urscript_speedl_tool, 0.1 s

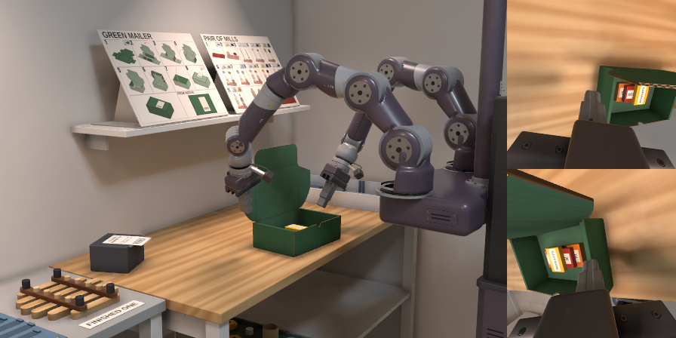R 220 471 1992, -46 86 -20, 58 47 67, 0. L -23 430 1761, 9 92 38, 67 -34 66, 0. Base. Camera 574, 0 18 98, 100 0 0

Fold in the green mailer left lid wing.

speedl(in_tool([0.000, 0.000, 0.000, 0.00, 0.00, 0.00]), a=5) # right
rq_move(255) # right
speedl(in_tool([0.160, -0.048, -0.004, -0.09, 0.04, -0.28]), a=5) # left
rq_move(255) # left
set_base([0.000, 0.000, 0.00])
